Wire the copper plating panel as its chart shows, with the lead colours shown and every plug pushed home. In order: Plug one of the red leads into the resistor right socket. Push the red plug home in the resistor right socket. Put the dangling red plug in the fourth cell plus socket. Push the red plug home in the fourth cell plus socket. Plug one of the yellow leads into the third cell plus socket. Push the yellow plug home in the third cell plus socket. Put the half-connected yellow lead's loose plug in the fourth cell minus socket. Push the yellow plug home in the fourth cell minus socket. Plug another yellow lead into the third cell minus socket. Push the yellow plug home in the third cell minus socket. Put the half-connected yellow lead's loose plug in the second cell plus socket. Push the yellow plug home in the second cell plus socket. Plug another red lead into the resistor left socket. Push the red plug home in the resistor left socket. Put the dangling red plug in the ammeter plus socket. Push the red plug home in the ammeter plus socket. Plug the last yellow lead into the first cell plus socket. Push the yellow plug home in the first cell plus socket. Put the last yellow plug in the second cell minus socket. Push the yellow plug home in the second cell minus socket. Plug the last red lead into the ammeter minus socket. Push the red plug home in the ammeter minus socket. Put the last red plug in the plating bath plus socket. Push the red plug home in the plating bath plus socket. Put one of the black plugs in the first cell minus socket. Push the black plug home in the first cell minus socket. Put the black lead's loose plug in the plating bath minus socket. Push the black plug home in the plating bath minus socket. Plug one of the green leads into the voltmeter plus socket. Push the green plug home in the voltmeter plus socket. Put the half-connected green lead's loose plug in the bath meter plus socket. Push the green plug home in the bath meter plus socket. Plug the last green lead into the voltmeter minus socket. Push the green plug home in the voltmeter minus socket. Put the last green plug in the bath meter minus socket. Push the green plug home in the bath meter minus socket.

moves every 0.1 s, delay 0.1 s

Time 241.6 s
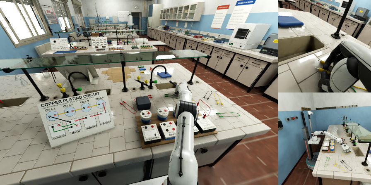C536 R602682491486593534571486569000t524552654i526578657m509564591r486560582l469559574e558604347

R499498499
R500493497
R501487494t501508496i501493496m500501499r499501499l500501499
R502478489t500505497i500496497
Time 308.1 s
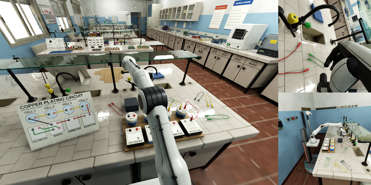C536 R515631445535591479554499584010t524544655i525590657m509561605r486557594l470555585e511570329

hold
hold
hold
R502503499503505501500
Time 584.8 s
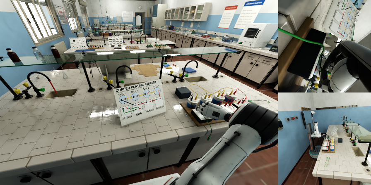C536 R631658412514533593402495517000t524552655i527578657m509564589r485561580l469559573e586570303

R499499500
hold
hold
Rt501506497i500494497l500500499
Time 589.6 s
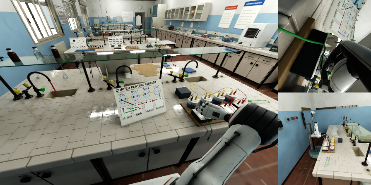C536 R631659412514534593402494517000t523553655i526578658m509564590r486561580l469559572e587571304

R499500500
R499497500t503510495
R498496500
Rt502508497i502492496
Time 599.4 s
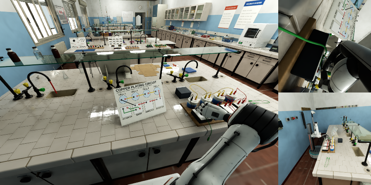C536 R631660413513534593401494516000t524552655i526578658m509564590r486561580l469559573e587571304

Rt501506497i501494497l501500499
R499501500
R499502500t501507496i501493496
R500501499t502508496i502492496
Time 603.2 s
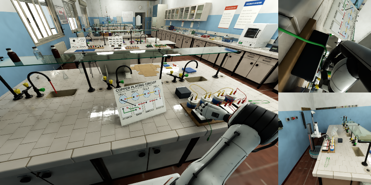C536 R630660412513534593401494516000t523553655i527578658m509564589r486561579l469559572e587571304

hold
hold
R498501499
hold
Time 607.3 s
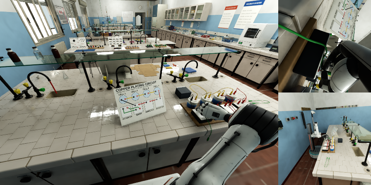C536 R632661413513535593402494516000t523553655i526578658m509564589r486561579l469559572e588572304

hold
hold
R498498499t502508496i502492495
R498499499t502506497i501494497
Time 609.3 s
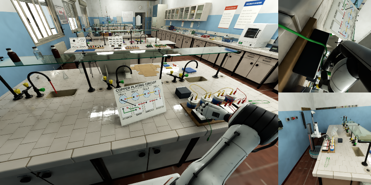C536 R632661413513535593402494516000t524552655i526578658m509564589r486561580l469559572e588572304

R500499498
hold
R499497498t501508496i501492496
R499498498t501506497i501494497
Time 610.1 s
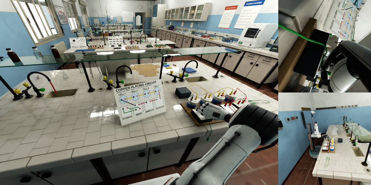C536 R632661412513535593402494516000t523552655i526578658m509564589r486561580l469559572e588572304

R499502500t501507497i501493496
R498501500t502508497i502492496
R497500499t502509496i502491495
R498500498t503510496i502490495
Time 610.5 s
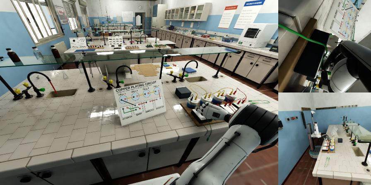C536 R632661412513535593402494516000t523553655i526578658m509564589r486561580l469559572e588572304

R499501499t503511495i502489494
hold
R499502499m500500499
R499503499
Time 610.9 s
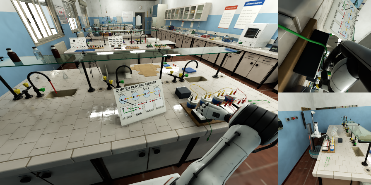C536 R632661412513535593402494516000t523553655i527578658m509564589r486561580l469559572e588572304

R497502499
R497500500
R498500500
R499501500
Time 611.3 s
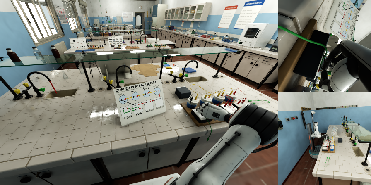C536 R631661412513535593402494516000t523553655i527578658m509564589r486561580l469559572e587572304

hold
R499502500
R498503500
R497501500
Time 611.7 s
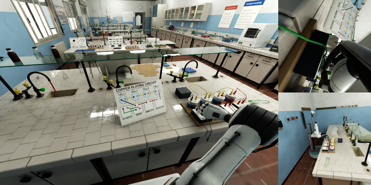C536 R632661412513535593402494516000t523553655i527578658m509564589r486561580l469559572e588572304

R497501501
R498501501
hold
hold
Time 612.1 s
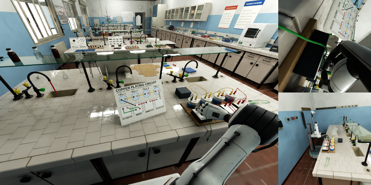C536 R631661412513535593402494516000t523553655i527578658m509564589r486561580l469559572e587572304

R499501501
R499501502
hold
R498502501
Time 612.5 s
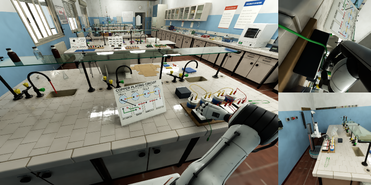C536 R632661413513535593402494516000t523553655i527578658m509564589r486561580l469559572e588572304

hold
R499503500
R499503500
hold
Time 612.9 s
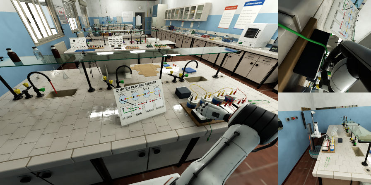C536 R632661413513535593402494516000t523553655i527578658m509564589r486561580l469559572e588572305

hold
hold
R498494497
R498482492500499500500
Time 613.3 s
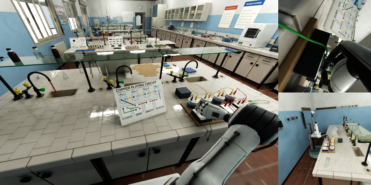C536 R631660412513535593402494516000t523553655i527578658m509564589r486561580l469559572e587571304

R497463482500497499500t502509496i501491495
R494450470499495499500t502508496
R491440456499493499500i500492496
R488438446498491500500
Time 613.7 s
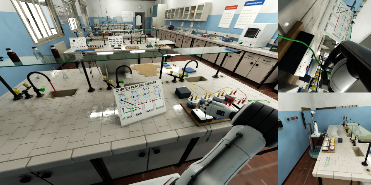C536 R629641400508535593401496510000t523553655i526578658m509564589r486561580l469559572e580560294

R480436446494491500500t502509496i501491495
R471436451490493500500t502510495i502490494
R463438459486495501500t502511495i502489494
R457441465484497501500
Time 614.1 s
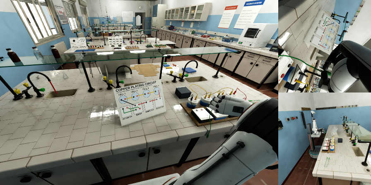C536 R618614378501547588400497502000t523552655i526578658m509564589r486561580l469559572e561547281

R453441467482498501500
R450439467480498501500
R447439468480496499500
R447445472481493496500
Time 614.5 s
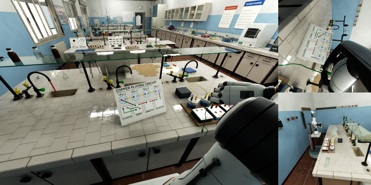C536 R600592364501566575400499502000t523552655i526578658m509564589r486561580l469559572e538541271

R450460483484484490500
R455476495487474484500
R462489504491468481500
R465495508494465480500
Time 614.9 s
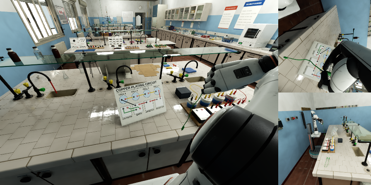C536 R580578357499580560405518474000t523552655i526578658m509564589r486561580l469559572e532541268

R466498509496464480500
R467498509497463481500
R467498509498462481500
R466499509498461481500
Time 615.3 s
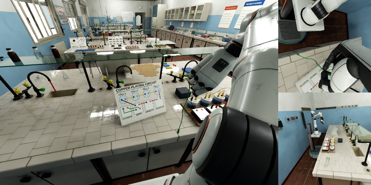C536 R565577360494584554442541430000t523552656i526578658m509564589r486561580l469559572e532541267

R466498508498461481500
R467498508498462482500
R468498508499462482500
R468498508499462482500
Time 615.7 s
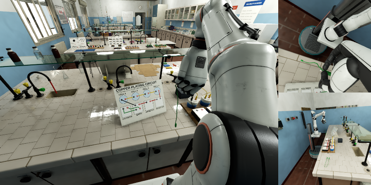C536 R548576363488588546514548413000t523552656i526578658m509564589r486561580l469559572e531541266

R467498507499462482500
R467498508500463482500
R467497508500463482500
R466498508500462481500
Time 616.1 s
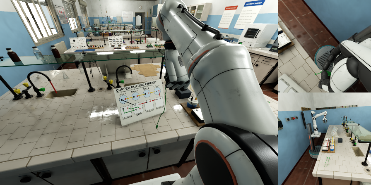C536 R535576366489591539565536433000t523552656i526578658m509564589r486561580l469559572e533541263

R466499508500463480500
R465503508501465480500
R469525511500479483500
R478552513500496488500
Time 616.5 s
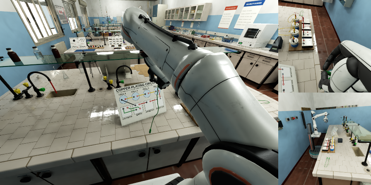C536 R519580370501594534598507480000t523552656i526578658m509564589r486561580l469559572e535541262

R498566517500512494500
R520566518501524499500
R536564519501529501500
R544561519500530501500
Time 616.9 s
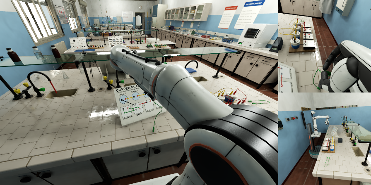C536 R523605377515593533591501458000t523552656i526578658m509564589r486561580l469559572e528541276

R548558520500529501500
R550559521500527501500
R552561521501523501500
R556562521502519502500
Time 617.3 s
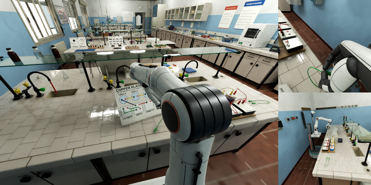C536 R544632386526594524566501425000t523552656i526578658m509564589r486561580l469559572e525546298

R558561521502516502500
R559561521502515502500
R556562520502513502500
R552562518502511501500
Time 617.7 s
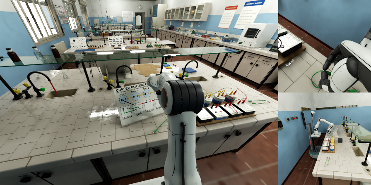C536 R568660395529594518545503411000t523552656i526578658m509564589r486561580l469559572e532558320

R541552512502507501500
R528538507502503501500
R514518503502501500500
R505505500
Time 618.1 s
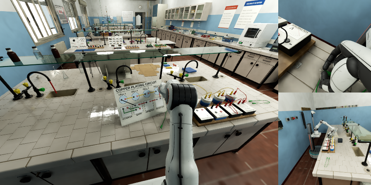C536 R583681400530594515536504407000t523552656i526578658m509564589r486561580l469559572e538568330

R501499499
Rt502509496i502492496
R500499499501500500500t502506497i501495497
Rm500500501
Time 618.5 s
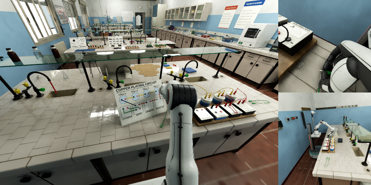C536 R584681400530594516536505407000t523553655i526578658m509564589r486561580l469559572e538568330

hold
hold
hold
hold
Rt501505498m500500501r500500501l500500501
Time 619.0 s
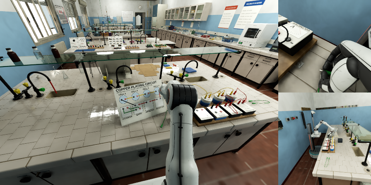C536 R584681400530594517536505407000t524552655i526578658m509564590r486561580l469559572e538567330

Rt500502499i500498499r500500501
Rt500499500i500501500m500500499r500500499l501500500
Rm500500499r500500499l500500499
Rt500498500i500502500
Rt500497500i499503500
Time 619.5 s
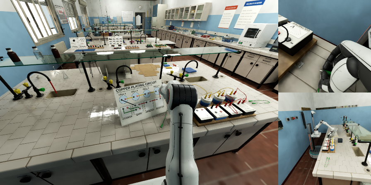C536 R584681400530594517536505407000t524552655i526579658m510564589r486561580l468559572e538567330

Rt500495500i499505500m500500501r500500501l501500501
Rt500494499i499507499m500499508r500498506l501499502
Rt501497499m500497510r500498505l502497507
Rt501500499i500502499m499498510r500498509l501498505
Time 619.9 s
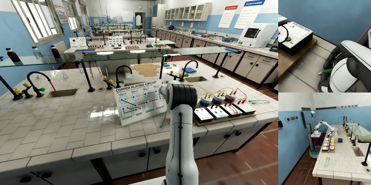C536 R584681400530594517536505407007t524546655i525586657m510562594r486559583l469558574e538567330

Rm499500508l501497505
R498495499t500501500r500499507l501499506
R494489497r500500503
R486483495m500501502r500499502
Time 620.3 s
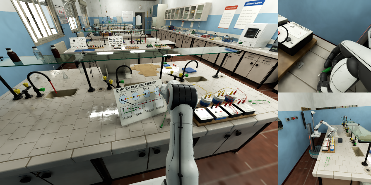C536 R583679400530594517536505407006t524546654i525587657m509561604r486558593l470555583e538566329

R479480492l500500501
R477482491m500500501l500500501
R478487491501500500500
R486493493
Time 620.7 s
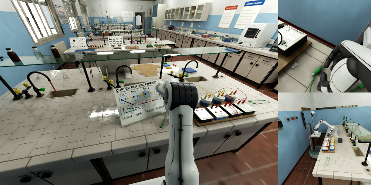C536 R575672397530594517537506407006t524547654i525587657m509562605r486557593l470555584e534561323

R495497497
R500500499499500500500
hold
hold
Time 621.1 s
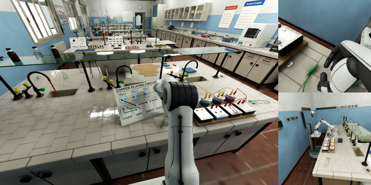C536 R572671396530594517537505407006t524547654i525587657m509562605r486557593l470555585e533561323

R503499498500494500500
R506498496500487500500
R508498494500481500500
R510498493500476500500
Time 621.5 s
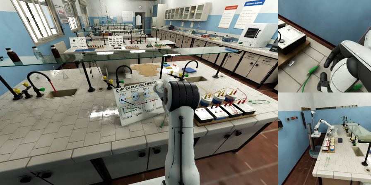C536 R574671396527594521549505413006t524547654i525587657m509562605r486557593l470555585e533557318

R511498493500472500500
R512498492500468499500
R511499492500468499500
R511499492500470500500
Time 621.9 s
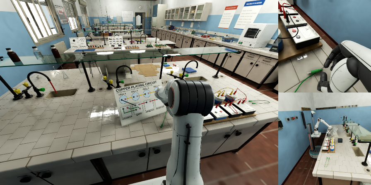C536 R578671394516594531582505443006t524547654i525587657m509562605r486557593l470555585e534548303

R509499493500474500500
R507498493500479499500
R505498495500484499500
R504499496500487499500
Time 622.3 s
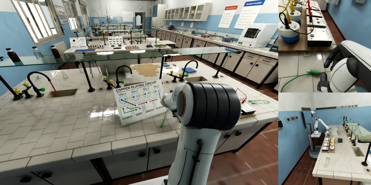C536 R581671391503594534597505476006t524547654i525587657m509562605r486557593l470555585e535544292

R502499497500492500500
hold
hold
hold
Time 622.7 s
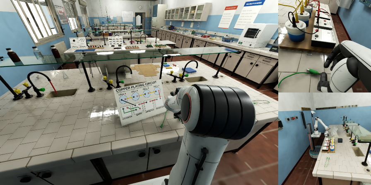C536 R581671391499594534599506486006t524547654i525587657m509562605r486557593l470555585e535544290

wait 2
R501500500
hold
R501500499
hold
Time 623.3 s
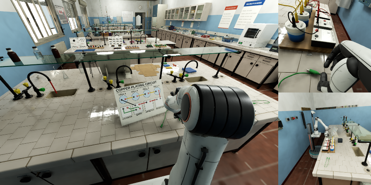C536 R581671391500594534599506486006t524547654i525587657m509562605r486557593l470555585e535544290

hold
R501508507
R501516515501501499500
R501520516
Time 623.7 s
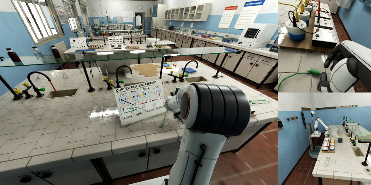C536 R582676395501594535599505485006t524547654i525587657m509562605r486557593l470555585e536545295

R501518513
R501513509
R500509505
hold
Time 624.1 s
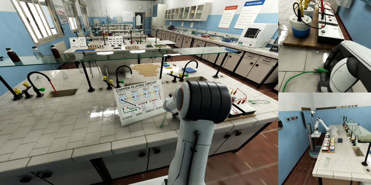C536 R582682398501594535599505485006t524547654i525587657m509562605r486557593l470555585e537548303

hold
hold
hold
R500500499
R500501499
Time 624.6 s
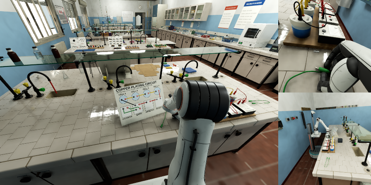C536 R582682398501594535599505485006t524547654i525587657m509562605r486557593l470555585e537549303

R500502500
R500503500
R500499499
hold
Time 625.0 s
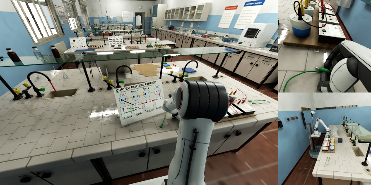C536 R582682399501594535599505485006t524547654i525586656m509561605r486557593l470555585e537549304

hold
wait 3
Rt500502500i500498500
Rt500505500i500495500
hold
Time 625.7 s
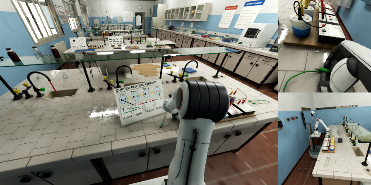C536 R582682398501594535599505485003t524549654i525585656m509561605r486557593l470555585e537549303

Ri500495500
Rt500503500i501495500
Rt500498500i500499500
Rt500501498i500498498m500500499r500500499l500500499
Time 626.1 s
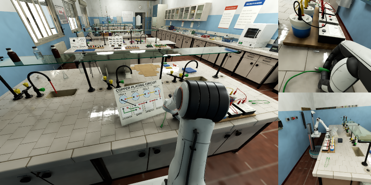C536 R582682398501594535599505485000t524551655i526581657m509561605r486557593l470555585e537549303

R500501500t501505497i501495497m500500496r500500496l501501496
Rt501508496i501493496m500500495
Rt501507497m500500495r500500496l501501496
Rt501508497i501493497m500500495r500500496l501501496
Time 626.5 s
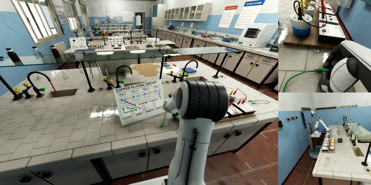C536 R582682399501594535599505485000t525552653i526580655m509562600r486557589l470556580e537549304

R500500499m500500496r500500496
Rm500500496r500501496l500501497
R500501499m500500496r500501496l500501497
Rm500500496r499501496l500501497
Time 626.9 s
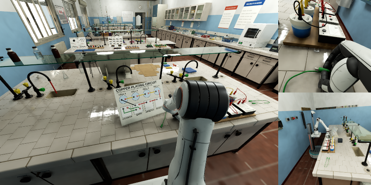C536 R582682399501594535599505485000t525552653i526579656m509562593r486558583l470558575e537549304

Rm500501496r499501497l500501497
R499500499
Rm500502498r500502498l500501498
hold
